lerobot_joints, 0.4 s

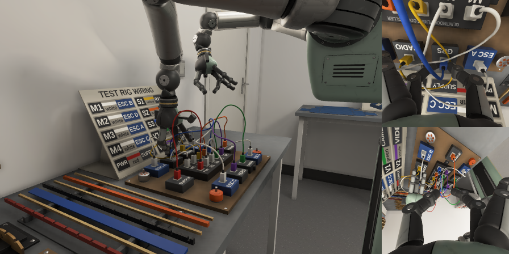R joints 116 33 -113 92 -70 50 -62, 501 -115 253, -34 37 -86, -82 -57 8, 21, tips 0 -20 145, 23 101 130, 0 19 147, -23 101 131. L joints 104 25 -122 100 -59 7 74, 532 124 66, 3 -4 -100, 0 100 -4, 10, tips 0 11 144, 23 -102 130, 0 -17 147, -23 -100 132. Torso joints 722. Base. Camera 73 780 317, 49 -85 -21, -87 -50 0
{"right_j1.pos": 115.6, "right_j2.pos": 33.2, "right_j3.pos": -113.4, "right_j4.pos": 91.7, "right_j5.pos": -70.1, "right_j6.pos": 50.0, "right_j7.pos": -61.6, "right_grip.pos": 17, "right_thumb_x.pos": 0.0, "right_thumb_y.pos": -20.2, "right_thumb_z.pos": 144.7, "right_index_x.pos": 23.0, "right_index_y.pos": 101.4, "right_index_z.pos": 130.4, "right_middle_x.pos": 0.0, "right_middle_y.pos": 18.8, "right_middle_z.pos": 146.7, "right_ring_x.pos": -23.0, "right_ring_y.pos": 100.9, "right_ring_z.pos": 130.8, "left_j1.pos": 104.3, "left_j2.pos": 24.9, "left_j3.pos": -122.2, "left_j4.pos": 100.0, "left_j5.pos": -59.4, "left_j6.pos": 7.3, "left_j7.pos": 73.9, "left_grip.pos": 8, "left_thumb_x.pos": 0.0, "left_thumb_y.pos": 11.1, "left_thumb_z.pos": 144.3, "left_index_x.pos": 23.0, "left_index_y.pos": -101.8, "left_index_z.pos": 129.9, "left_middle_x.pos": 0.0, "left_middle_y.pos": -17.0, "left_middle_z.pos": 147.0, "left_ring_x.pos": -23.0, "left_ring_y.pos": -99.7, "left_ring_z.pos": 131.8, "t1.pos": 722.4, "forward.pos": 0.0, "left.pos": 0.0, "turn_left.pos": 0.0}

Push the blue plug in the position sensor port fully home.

{"right_j1.pos": 115.5, "right_j2.pos": 33.0, "right_j3.pos": -113.6, "right_j4.pos": 91.3, "right_j5.pos": -70.1, "right_j6.pos": 50.1, "right_j7.pos": -61.7, "right_grip.pos": 17, "right_thumb_x.pos": 0.0, "right_thumb_y.pos": -20.3, "right_thumb_z.pos": 144.7, "right_index_x.pos": 23.0, "right_index_y.pos": 102.8, "right_index_z.pos": 129.4, "right_middle_x.pos": 0.0, "right_middle_y.pos": 18.8, "right_middle_z.pos": 146.8, "right_ring_x.pos": -23.0, "right_ring_y.pos": 103.2, "right_ring_z.pos": 128.5, "left_j1.pos": 103.5, "left_j2.pos": 24.1, "left_j3.pos": -123.6, "left_j4.pos": 99.0, "left_j5.pos": -57.7, "left_j6.pos": 7.0, "left_j7.pos": 73.7, "left_grip.pos": 0, "left_thumb_x.pos": 0.0, "left_thumb_y.pos": -15.9, "left_thumb_z.pos": 128.3, "left_index_x.pos": 23.0, "left_index_y.pos": -91.6, "left_index_z.pos": 138.4, "left_middle_x.pos": 0.0, "left_middle_y.pos": 25.9, "left_middle_z.pos": 119.0, "left_ring_x.pos": -23.0, "left_ring_y.pos": -90.4, "left_ring_z.pos": 138.6, "t1.pos": 722.9, "forward.pos": 0.0, "left.pos": 0.0, "turn_left.pos": 0.0}
